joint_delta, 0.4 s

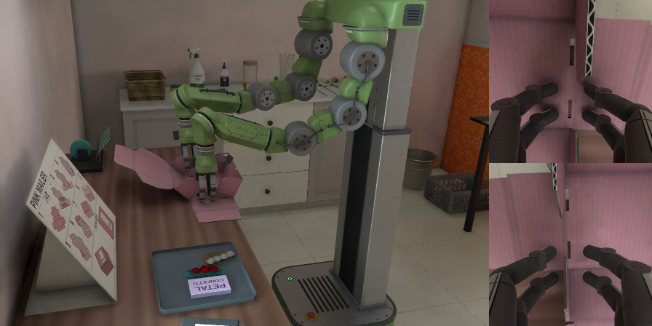R joints -13 18 52 31 50 -133 -26, 576 -77 851, -7 1 -100, 3 100 0, 30, tips 19 -23 147, 18 23 146, -18 23 147, -18 -23 147. L joints -8 10 38 59 51 -136 -31, 557 125 818, 1 0 -100, 1 100 0, 30, tips 18 23 147, 18 -22 146, -18 -23 146, -18 23 147. Torso joints 676. Base. Camera 783 1513 1475, -23 -90 -36, -97 24 2

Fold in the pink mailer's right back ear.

R512629412406517491495501t500500500i500500500m500500500r500500500 L499493479509479524480504t499503502i500498503m500500500r500501501 T499 B500500500
